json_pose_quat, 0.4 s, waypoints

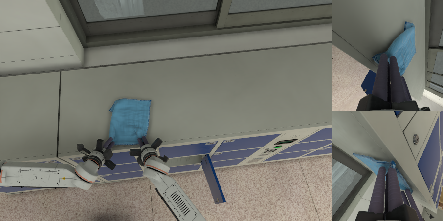R 648 -275 1018, 66 34 -66, -59 -30 -75, 10. L 628 -132 1030, 73 -15 -67, 66 -13 74, 9. Camera 343 -408 2153, 37 3 -93, 6 -100 0
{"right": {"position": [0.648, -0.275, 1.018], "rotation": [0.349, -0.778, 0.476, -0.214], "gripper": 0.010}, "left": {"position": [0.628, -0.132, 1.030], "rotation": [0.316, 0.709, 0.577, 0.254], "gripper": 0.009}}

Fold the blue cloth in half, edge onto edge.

{"right": {"position": [0.643, -0.271, 1.013], "rotation": [0.343, -0.779, 0.479, -0.213], "gripper": 0.000}, "left": {"gripper": 0.000}}
